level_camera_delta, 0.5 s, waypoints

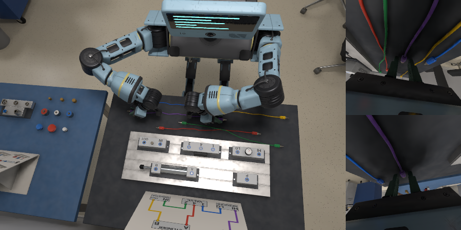R -304 1134 488, -62 78 8, -12 1 -99, 25. L 128 1133 433, 61 79 -8, 13 0 99, 25. Base. Camera 1154, -8 92 37, 100 9 0

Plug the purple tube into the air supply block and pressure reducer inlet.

R500506500500500500500 L500507500500500500500
